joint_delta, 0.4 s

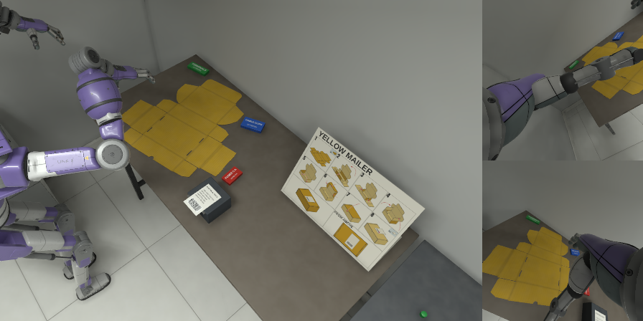R joints 105 31 -49 111 54 -111 58, 527 -100 1120, 0 0 -100, 100 0 0, 96, tips 15 -36 107, 21 129 107, 4 130 108, -13 131 104. L joints 89 69 -19 133 81 -109 49, 400 276 1148, 0 0 -100, -100 0 0, 88, tips 123 -4 33, 21 -106 124, 4 -107 125, -12 -107 122. Torso joints 421. Base. Camera 206 -1081 2026, 38 45 -81, 76 -65 0

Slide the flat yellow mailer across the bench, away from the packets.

R490585400446490648435500t500500500i500500500m500500500r500499499 L507443319501337571569499t500503498i500499500m500500500r500499500
